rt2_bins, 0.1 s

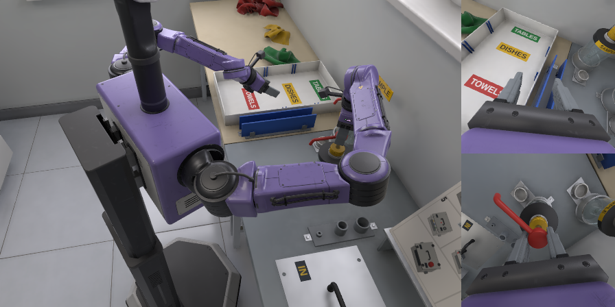R 544 -200 231, -1 1 -100, 84 54 0, 36. L 572 168 179, 76 -12 -64, -16 -99 0, 62. Base. Camera -161 -609 962, 39 55 -74, 82 -57 0

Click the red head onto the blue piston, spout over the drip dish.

0 128 128 131 128 128 128 185 128 128 128 128 128 128 87 128 128 128
